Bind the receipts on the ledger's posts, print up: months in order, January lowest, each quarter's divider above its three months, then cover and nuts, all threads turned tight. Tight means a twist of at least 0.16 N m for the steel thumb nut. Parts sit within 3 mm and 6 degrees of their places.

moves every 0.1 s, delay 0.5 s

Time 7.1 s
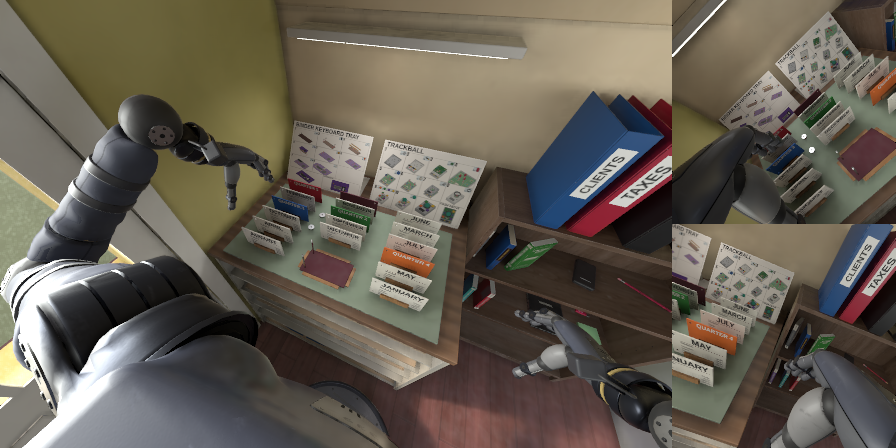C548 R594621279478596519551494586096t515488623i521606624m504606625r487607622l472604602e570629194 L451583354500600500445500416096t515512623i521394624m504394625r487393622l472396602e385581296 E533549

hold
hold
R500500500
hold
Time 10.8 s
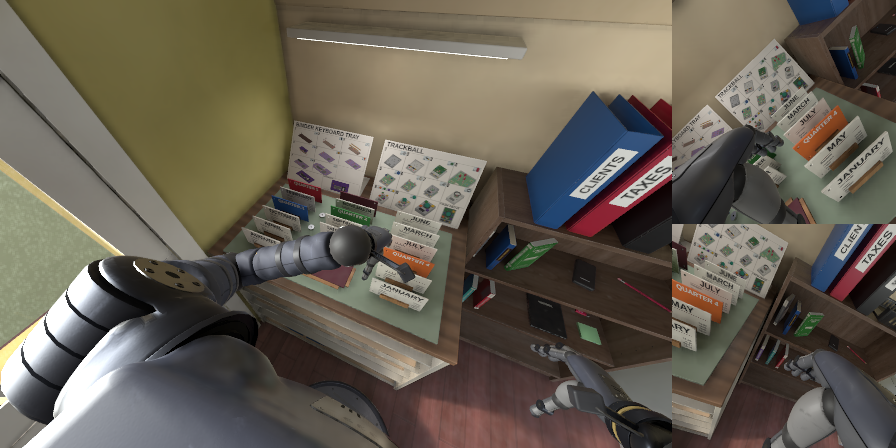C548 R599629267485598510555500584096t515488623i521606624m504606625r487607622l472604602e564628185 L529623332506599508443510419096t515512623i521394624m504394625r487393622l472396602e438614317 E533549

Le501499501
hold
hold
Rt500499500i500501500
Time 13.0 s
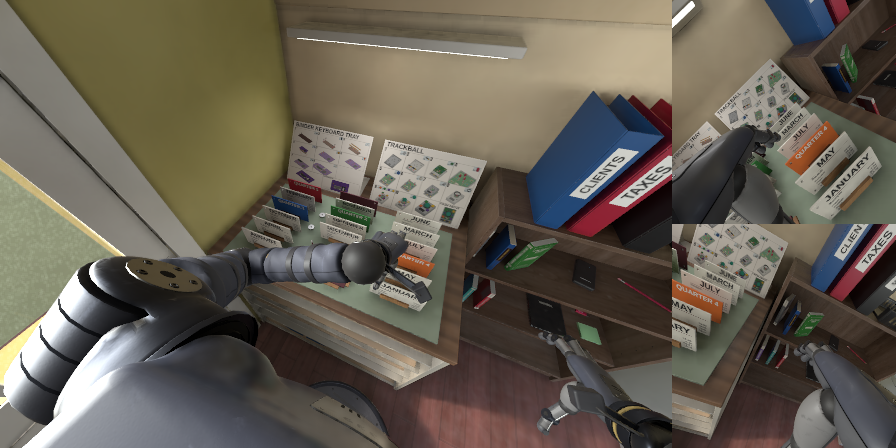C548 R599628267485598510555500584096t515464606i521629607m504630608r487631605l469624584e564628185 L535621327510599514439517422096t516525617i521381618m504383619r487385617l472393600e445613320 E533549

R500502500t500512510i500488510m500487510r500488510l503490511 L500502500t500488510i500511510m500511510r500513510
R500505500i500489510m500487510r500488510l502490511 L500505500t500489509i500511509m500512510r500512509l501506505
R500509500t500509506i500487509m500487509r500487509l501490509 L500509500t500491506i500508506m500508506l500503502
R500513500499500499500t500505503i500487508m500488507r500487508l500489509 L499512500501500500500t500495503i500506504m500506504r500505503
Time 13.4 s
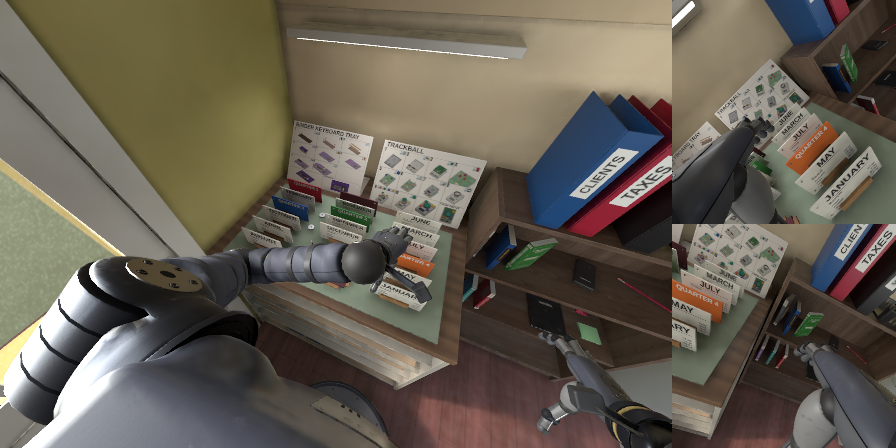C548 R599628267485598510555500584096t515464606i521629607m504630608r487631605l469625583e564628185 L536621327510599514439517422096t515535608i521371607m504370608r487372607l471380590e445613320 E533549

R500516500t500504502i500485507m500487505r500486505l500489508 L499516500t500496502i500504503m500504502r500503502
R499516500t500504502i500486504m500487502r500486502l500491506 L500517500t500500501i500502501m500502501l499497498
R500514500t500505503i500489502m500489501r500489501l501490505 L500514500t500501498i500505502m500503501
R500511500t500508505i500491501m500487501r500487500l501491504 L500510500t500502498i500501500m500501500
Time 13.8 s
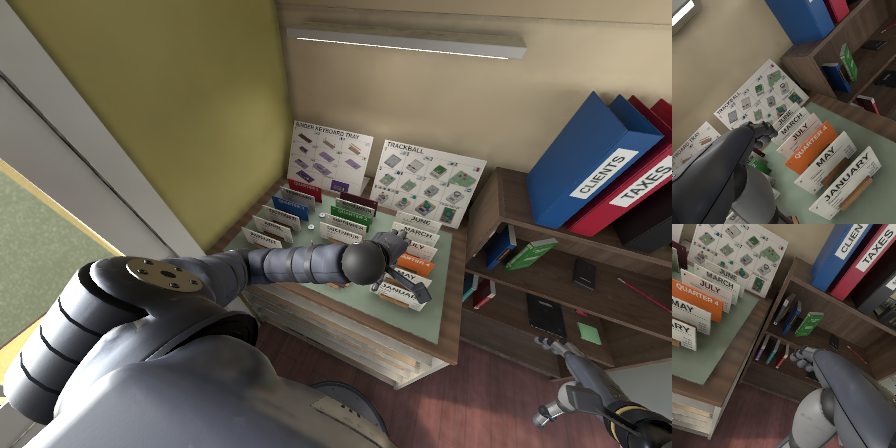C548 R599629267485598510555500584096t515473615i521620616m504619618r487620614l472616593e564628184 L536622327510599514439517422096t515526615i521380616m504380617r487382615l473389597e444613319 E533549

R500507500t500508504i500487500m500487500r500488500l500492504 L500507501t500499500i500501501
R500504500t500513503i500488500m500488500r500488500l500499501 L500504500t500494503i500502501m500501500
R500502500t500512502i500489500m500488500r500488500l500493502 Lt500498502i500499500m500499500
Rt500509501i500488500m500488500r500488500l500491502 Lt500497501i500502500m500501501
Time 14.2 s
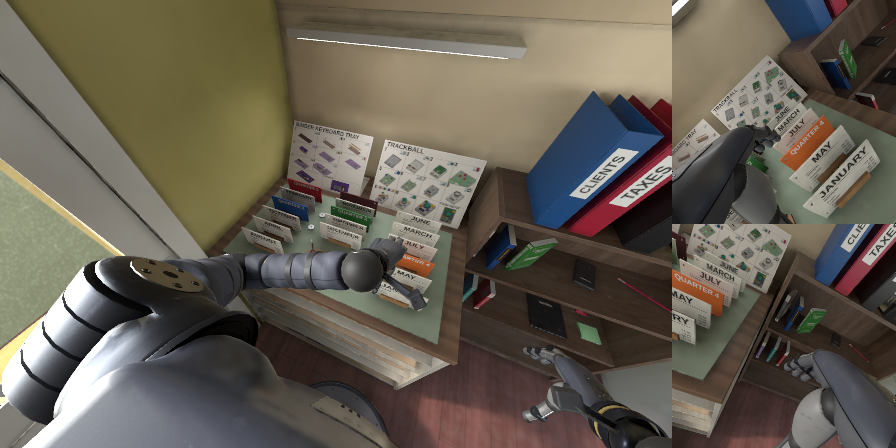C548 R599636267486599509555500584096t515480619i521602625m504603625r487603621l472604603e560628182 L535629327510598515439518422096t515520619i521386620m504386621r487386617l473392600e441614317 E533549

Rt500512500i500488500m500488500r500488500l500489502 L500500500t500501499i500498499m500499500
Rt500511500i500488500m500488500r500488500l500487500
Rt500511500i500488500m500488500r500489500l500488500
Rt500511500i500494500m500495500r500495500l500489500 Lt500501500
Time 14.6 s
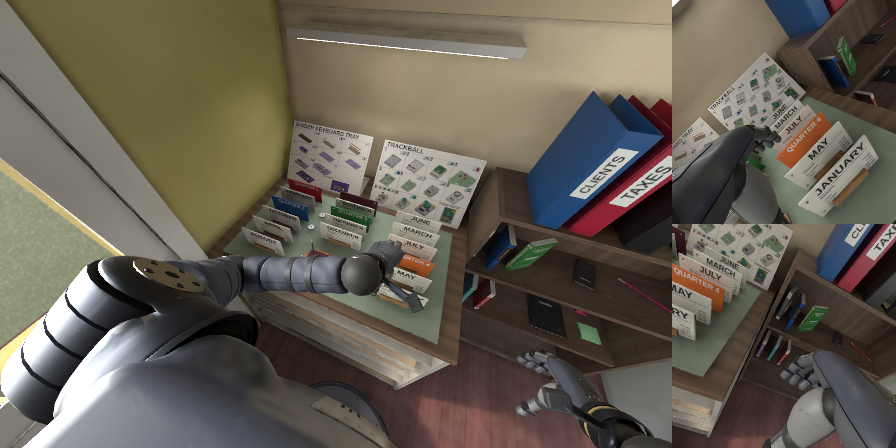C548 R599639267486599509555500584082t515490624i521587625m504587625r487587621l472594607e559627180 L535632327510598515439518423096t515520619i521389621m504387621r487386617l472389598e440615316 E533549

Rt500511500i500495500m500496500r500496500l500495500 Le501509487
Rt500512500m500498500l500495500 L500500500500501500500e504519472
Rt500513500l500495500 Le507523463
Rt500502500i500498500 Le510523459
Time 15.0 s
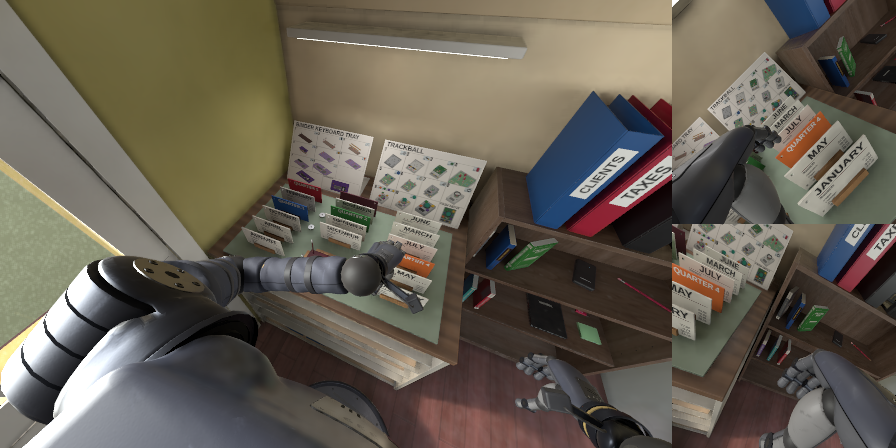C548 R599640267486599509555500584052t515505625i521573626m504573625r487572622l472581609e558627180 L536632327510598515439518423096t515518619i521388620m504387621r487386617l472389598e440615316 E533549

Rt500506499i500496499m500498500 Le512520458
Rt500503500i500500499m500499500 Le514517457
Rt500508498i500498499m500499499 Le517515455
Rt500502500i500502501m500501500 Le518512459
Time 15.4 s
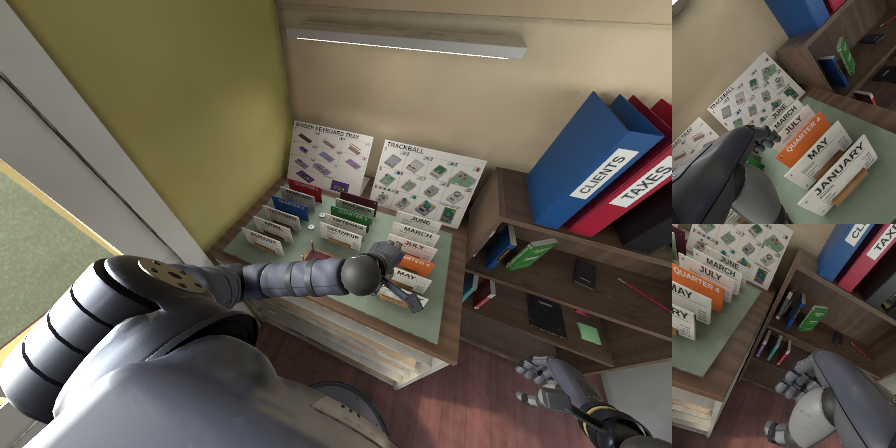C548 R599640267486599509555500584032t515518625i521565626m504565625r487565622l472571609e558627180 L536632327510598515439517423096t515519619i521388620m504386621r487386617l472389598e441619310 E533549

Rt500502500i500502501
Rt500500501
hold
hold
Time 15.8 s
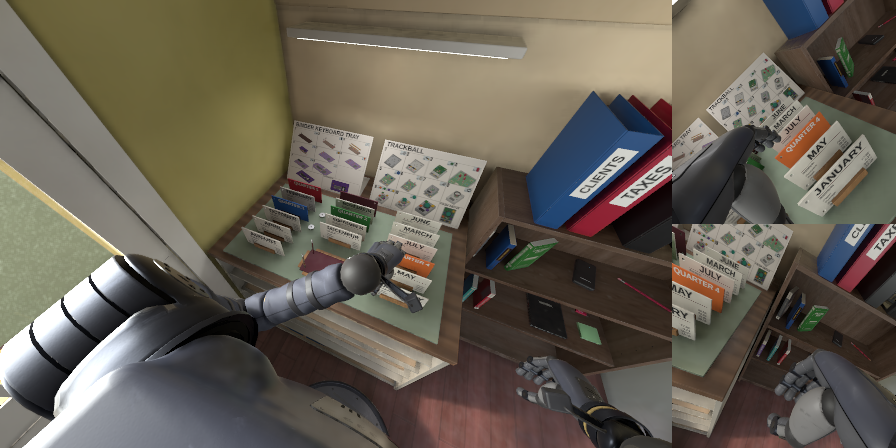C548 R599640267486599509555500584022t515526624i521562625m504563625r487565622l472567609e558627180 L536632327510598514439517423096t515519619i521388620m504386621r487386617l472389598e445628292 E533549

hold
B500500501
B500500506
B500500514
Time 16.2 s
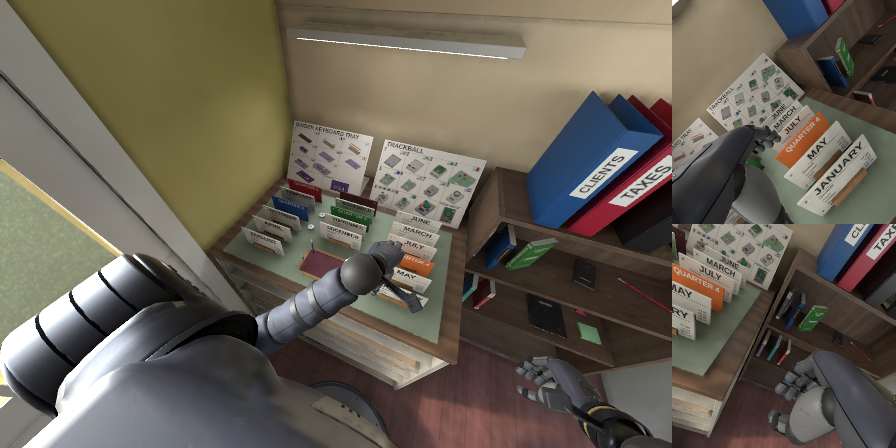C548 R599639267486599509555500584020t515529624i521564626m504564625r487565622l472567609e558627180 L535632327510598515439518423096t515519619i521388620m504386621r487386617l472389598e450631282 E533549

B500500523
B500500531
L499500500 B500500538
L499500500500499500500 B500500545
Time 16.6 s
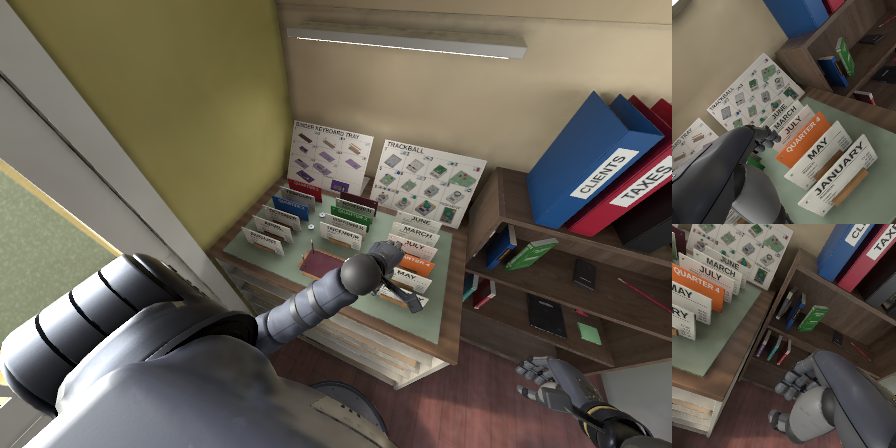C548 R599639267486599509555500584020t515529625i521565626m504564625r487565622l472567609e559627180 L536632327510598515439518423096t515519619i521388620m504386621r487386617l472389598e450631281 E533549

R499500501 L499500500 B500500551
B500500557
B500500563
R500499500500499500500 B500500568
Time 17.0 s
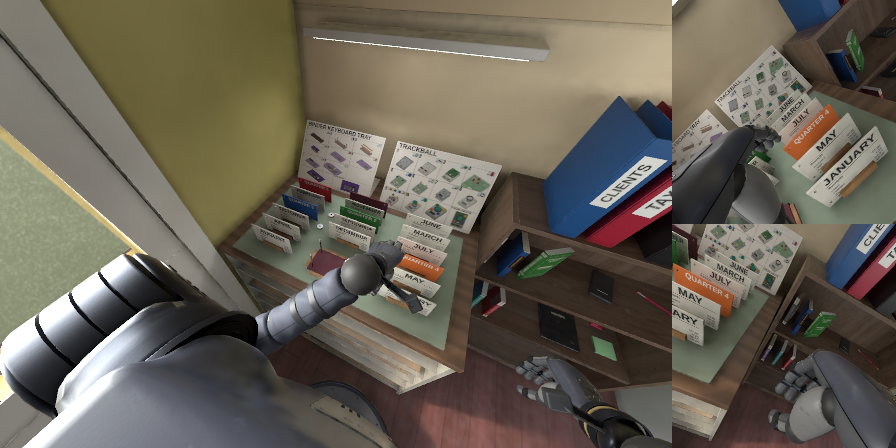C548 R599639267486599509555500584020t515529625i521565626m504564625r487565622l472567609e558627180 L535632327510598515439518423096t515519619i521388620m504386621r487386617l472389598e450631281 E533549

L499500500 B500500572
R500500500 B500500576
B500500579
B500500580
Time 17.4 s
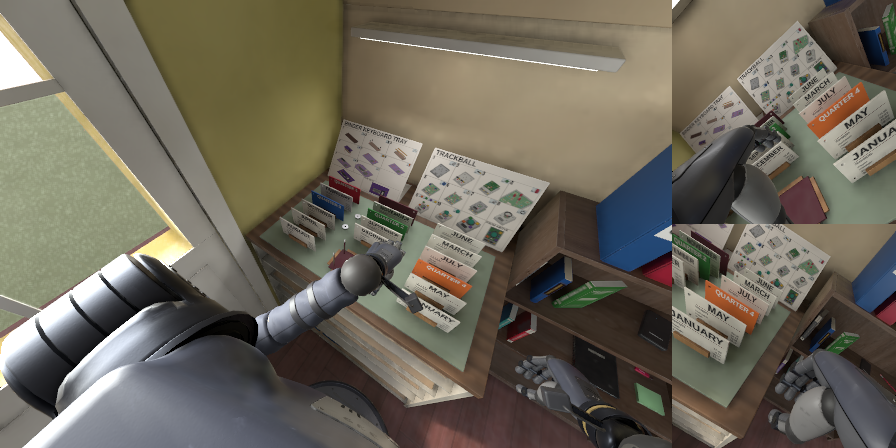C548 R599640268486599509555500584020t515529625i521565626m504564625r487565622l472567609e558628180 L535632327510598515439518422096t515519619i521388620m504386621r487386617l472389598e450631281 E533549

B500500581
B500500581
B500500581
B500500580
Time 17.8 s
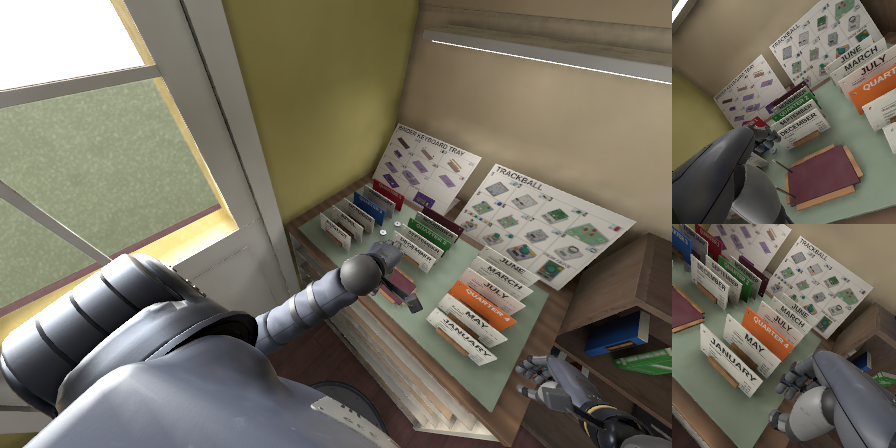C548 R599639268486599509554500584020t515529625i521565626m504564625r487565622l472567609e559627180 L535632327510598515439518422096t515519619i521388620m504386621r487386617l472389598e449631281 E533549

B500500578
B500500574
B500500570
B500500566
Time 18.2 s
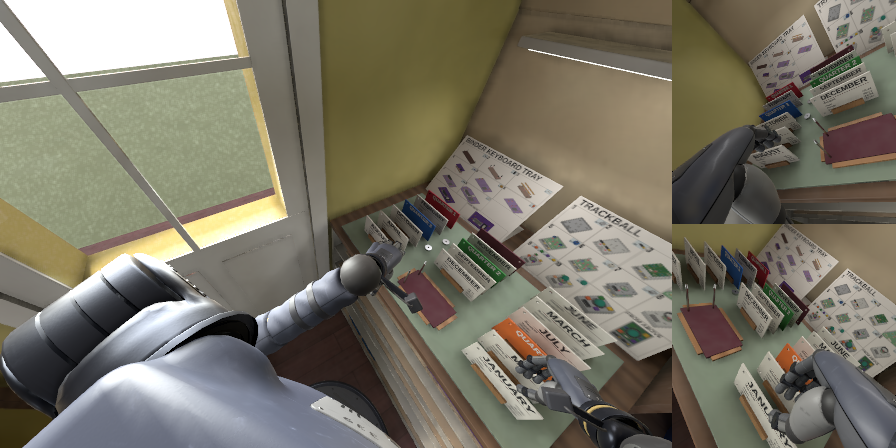C548 R599639268486599509554500584020t515529625i521565626m504564625r487565622l472567609e559627180 L535632327510598515439518422096t515519619i521388620m504386621r487386617l472389598e449631281 E533549

B500500561
B500500555
B500500548
B500500541
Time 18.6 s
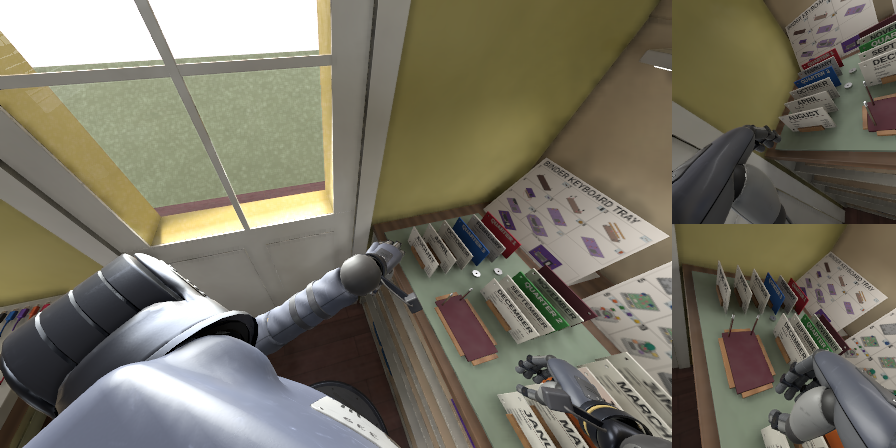C548 R599639268486599509554500584020t515529625i521565626m504564625r487565622l472567609e559627180 L535632327510598515439518422096t515519619i521388620m504386621r487386617l472389598e450631281 E533549

R500500499 B500500534
L501500500 B500500526
B500500518
B500500511
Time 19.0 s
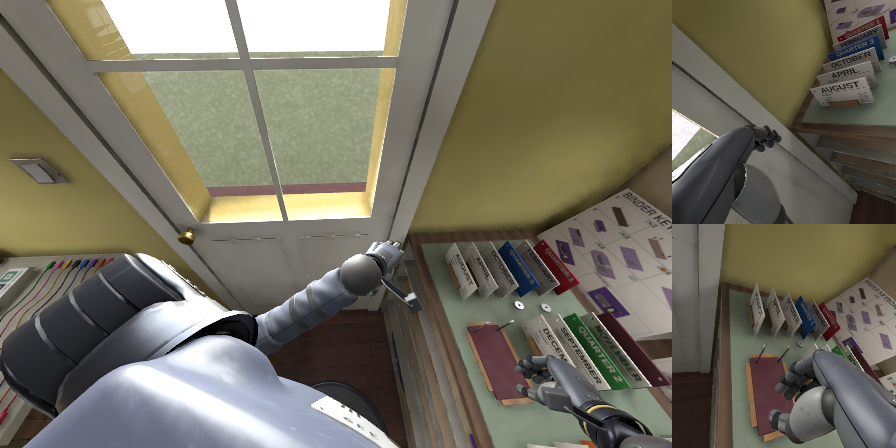C548 R599639268486599509554500584020t515529625i521565626m504564625r487565622l472567609e559627180 L535632327510598515439518422096t515519619i521388620m504386621r487386617l472389598e450631281 E533549

R501500499500501500500 L501499499 B502500504
B511500500
B526500499
B540500499
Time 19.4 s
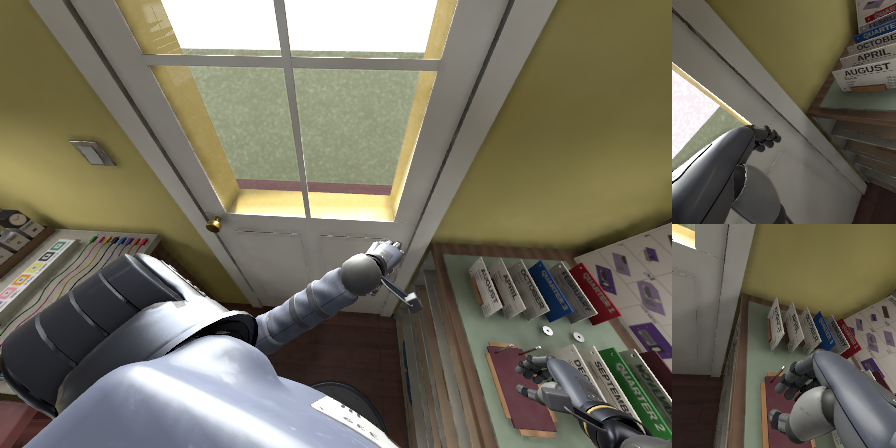C548 R599639267486599509554500584020t515529625i521565626m504564625r487565622l472567609e559627180 L535632327510598515439518422096t515519619i521388620m504386621r487386617l472389598e450631281 E533549

B550500499
B555500499
B557500499
B554500499
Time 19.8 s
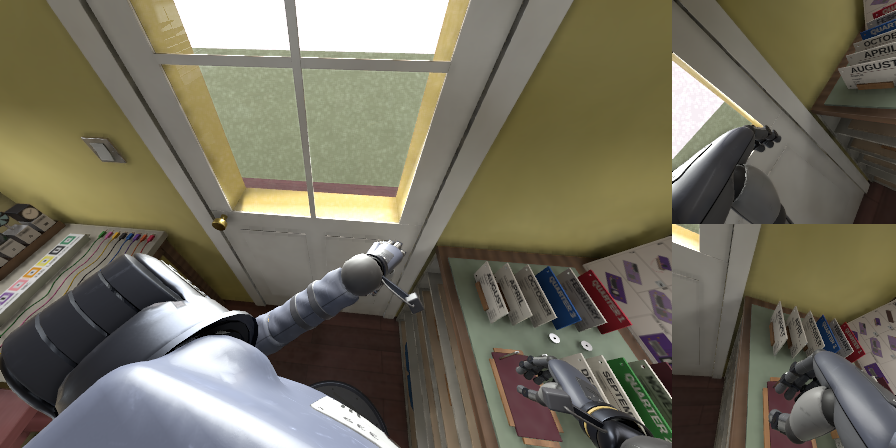C548 R599639268486599509555500584020t515529625i521565626m504564625r487565622l472567609e559628181 L536632327510598515439518423096t515519619i521388620m504386621r487386617l472389598e451631282 E533549

B547500499
L499500499500501500500 B536500499
B523500500
B509500499
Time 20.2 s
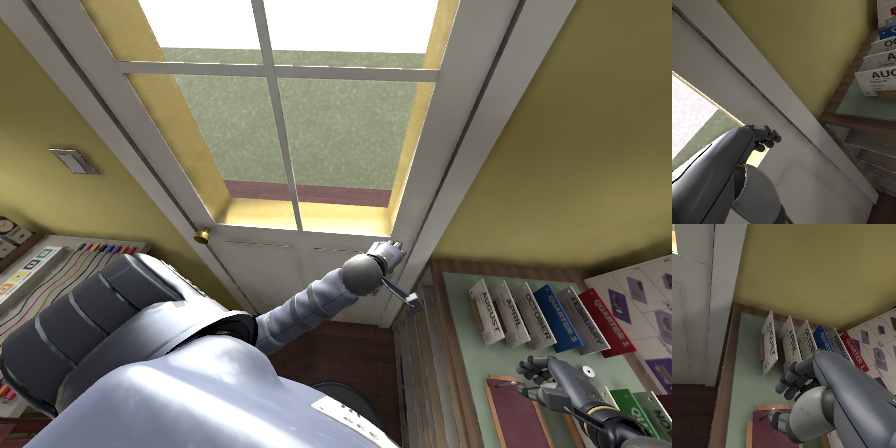C548 R599640267486599509555500584020t515529625i521565626m504564625r487565622l472567609e558627179 L535632327510598515439518422096t515519619i521388620m504386621r487386617l472389598e450631280 E533549

B501500495
B499500487
B499500477
B500500467
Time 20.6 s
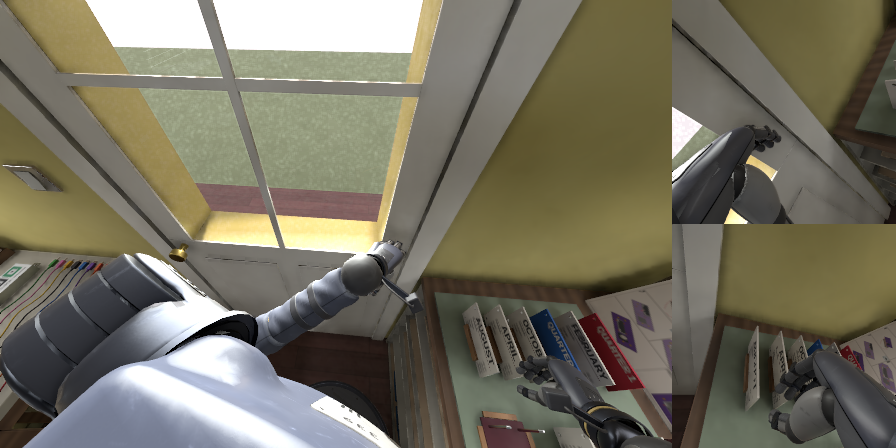C548 R599640267486599509555501584020t515529625i521565626m504564625r487565622l472567609e558627179 L535633327509599514439517423096t515519619i521388620m504386621r487386617l472389598e449631280 E533549

R502501501 B501500459
L501500500 B500500452
L501499498 B500500445
B500500439
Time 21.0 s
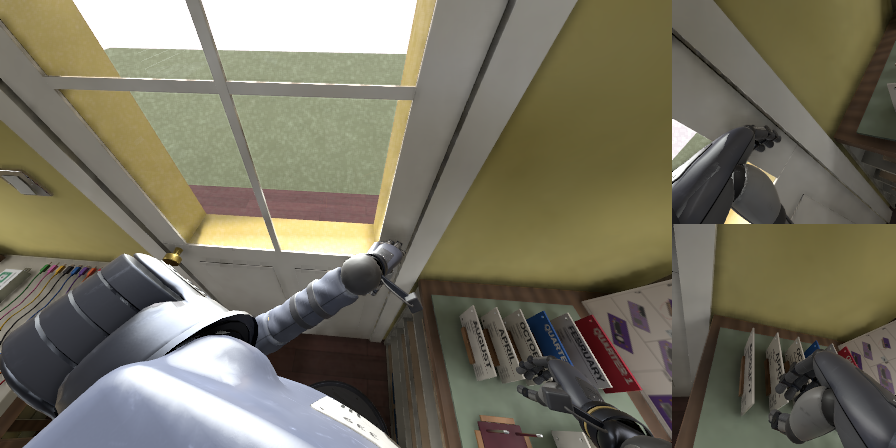C548 R599639268486599509555500584020t515529625i521565626m504564625r487565622l472567609e559628181 L536632327510598515439518423096t515519619i521388620m504386621r487386617l472389598e450631282 E533549

R500500499 B500500433
B500500428
R500500500 B500500425
B500500422
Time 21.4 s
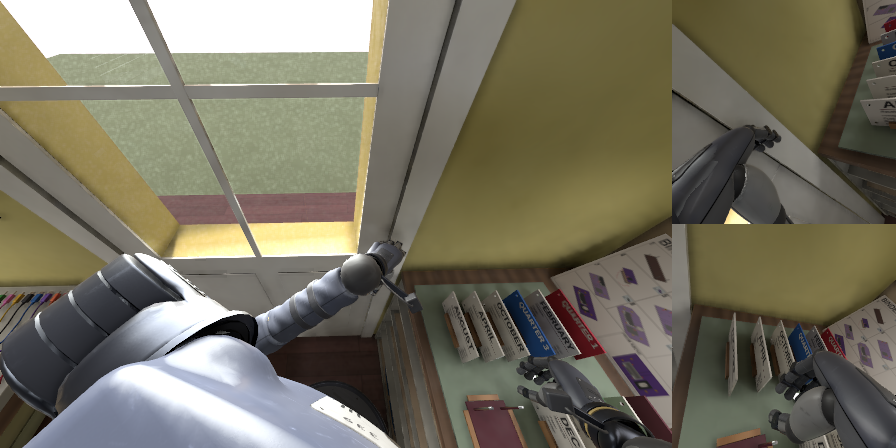C548 R599640267486599509555500584020t515529625i521565626m504564625r487565622l472567609e558627179 L535633327509598515439517423096t515519619i521388620m504386621r487386617l472389598e449631281 E533549

B500500420
B500500420
B500500420
R500500500 L500500500 B500500422
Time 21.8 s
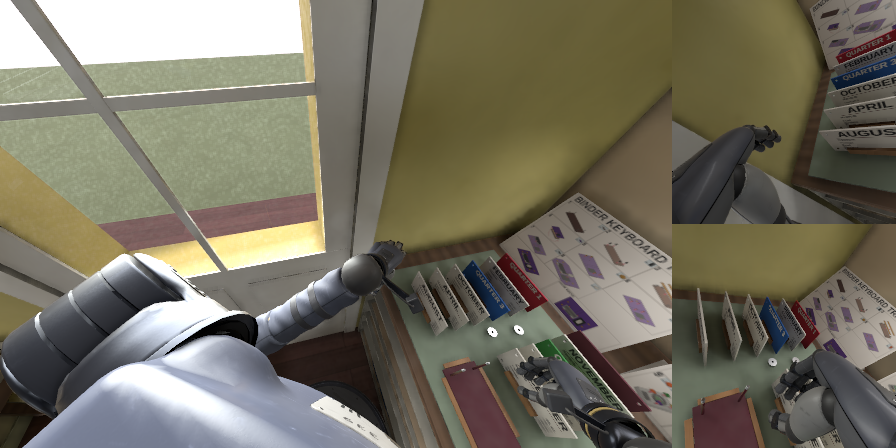C548 R599639267486599509555500584020t515529625i521565626m504564625r487565622l472567609e559627180 L536632327510598515439517423096t515519619i521388620m504386621r487386617l472389598e450631281 E533549

B500500424
B500500428
B500500432
B500500438
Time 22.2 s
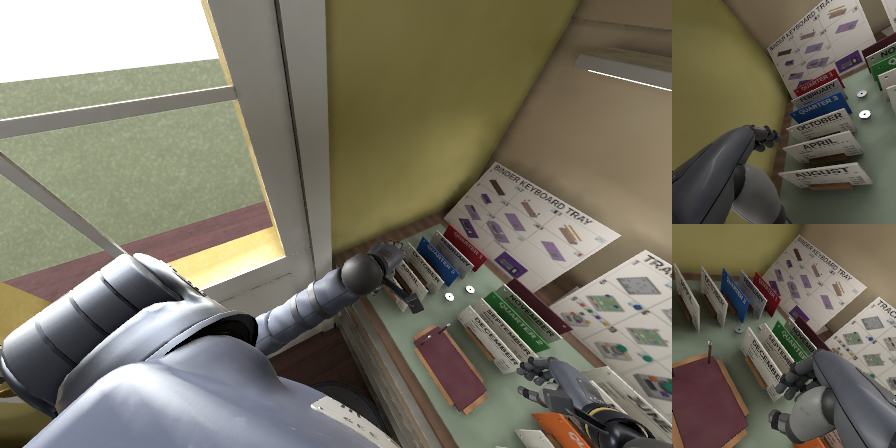C548 R599639267486599509555500584020t515529625i521565626m504564625r487565622l472567609e558627180 L536632327509598515439517423096t515519619i521388620m504386621r487386617l472389598e450631281 E533549

B500500444
B500500451
R499500501 B500500459
L499500501 B500500467
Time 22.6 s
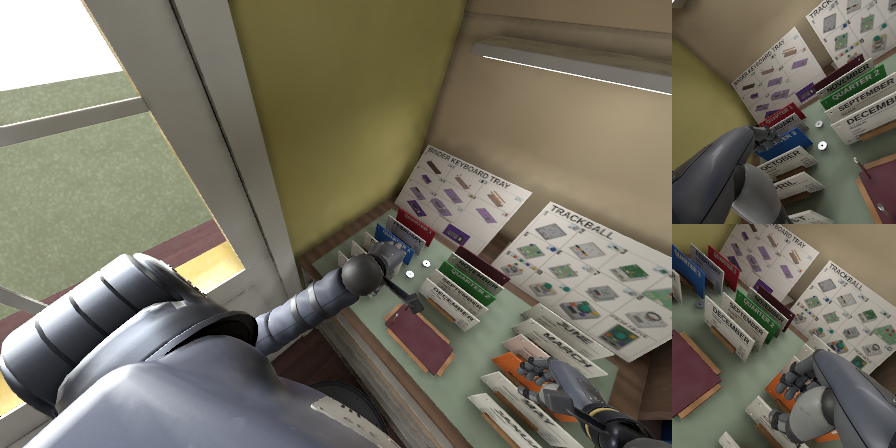C548 R599639267486599509555500584020t515529625i521565626m504564625r487565622l472567609e558627180 L536632327509598515439517423096t515519619i521388620m504386621r487386617l472389598e450631281 E533549

B500500476
B500500485
R499499501 L498500500 B500500494
hold
